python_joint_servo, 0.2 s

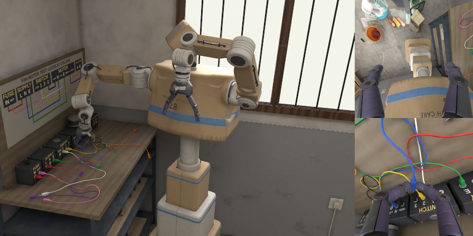R joints 79 90 -110 115 -74 -26 137, 163 -577 90, -11 -29 -95, 94 -35 0, 6, tips 0 -12 145, 0 10 146. L joints 141 5 -91 99 -84 51 -84, 276 69 452, 0 0 -100, 0 -100 0, 126, tips 0 75 146, 0 -74 147. Torso joints 633. Base. Camera 1458 623 981, -83 -40 -38, -45 89 3
right.servo_j([1.371, 1.576, -1.917, 2.014, -1.299, -0.456, 2.383])
right.gripper.move(0.006)
right.move_thumb(0.000, -0.012, 0.145)
right.move_index(0.000, 0.010, 0.146)
left.servo_j([2.464, 0.086, -1.592, 1.721, -1.470, 0.885, -1.467])
left.gripper.move(0.126)
left.move_thumb(0.000, 0.075, 0.146)
left.move_index(0.000, -0.074, 0.147)
torso.move(0.633)
base.move(0.000, 0.000, 0.000)

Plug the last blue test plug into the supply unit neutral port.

right.servo_j([1.372, 1.500, -1.879, 1.931, -1.250, -0.476, 2.095])
right.gripper.move(0.000)
right.move_thumb(0.000, 0.002, 0.138)
right.move_index(0.000, -0.012, 0.135)
